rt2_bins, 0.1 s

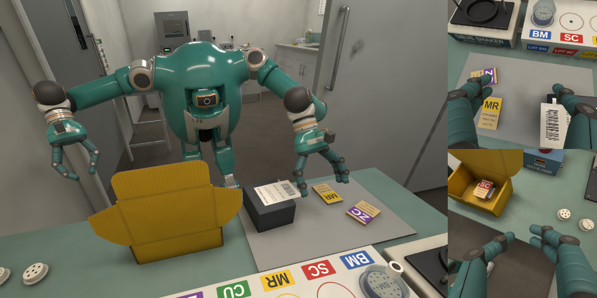R 464 -392 177, 52 23 -82, 42 -91 1, 23, tips 0 -21 145, 12 19 147, -12 19 147. L 634 234 132, 56 12 -82, 12 -99 -6, 101, tips 0 60 146, 12 -58 147, -12 -59 146. Base. Camera 1003 -90 504, -85 15 -51, 21 98 -5

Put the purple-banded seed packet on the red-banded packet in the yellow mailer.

0 128 128 128 128 128 128 207 128 128 128 128 128 128 128 128 128 130 147 125 128 128 132 51 128 128 128 128 128 128 128 128 128 128 128 128
